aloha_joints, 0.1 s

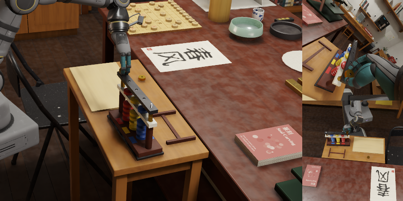R joints 14 21 4 86 -35 89 117, 440 -180 187, 0 0 -100, -53 -85 0, 21, tips 12 22 104, 20 55 105, 5 57 105. Torso joints 461. Base. Camera -472 -1236 944, 60 60 -53, 74 -67 6
[0.245, 0.369, 0.064, 1.502, -0.619, 1.545, 2.047, 0.26, 0.012, 0.022, 0.104, 0.020, 0.055, 0.105, 0.005, 0.057, 0.105, 0.461, 0.000, 0.000, 0.000]

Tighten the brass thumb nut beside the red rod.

[0.275, 0.196, 0.094, 1.733, -0.702, 1.260, 1.757, 0.29, 0.012, 0.021, 0.104, 0.020, 0.057, 0.105, 0.005, 0.058, 0.105, 0.461, 0.000, 0.000, 0.000]
